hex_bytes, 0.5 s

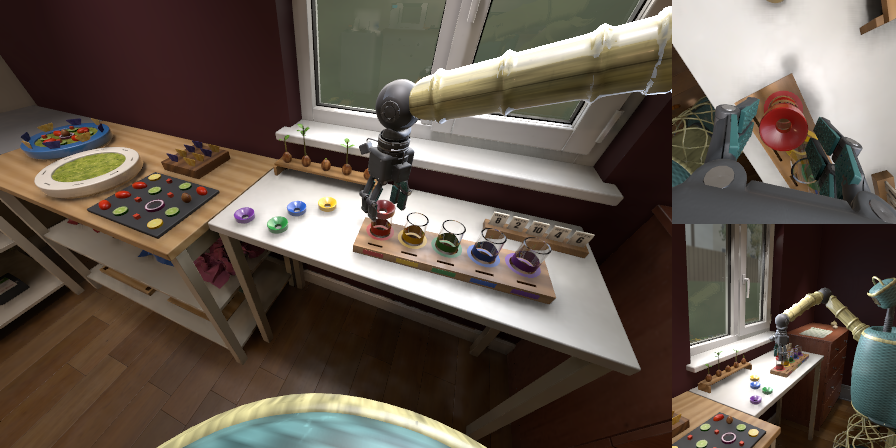R 117 386 501, 0 100 0, 89 0 45, 73. Base. Camera 1297, 0 67 75, 100 0 0

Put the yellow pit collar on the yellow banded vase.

A677196ED7FF8018B159F800800800
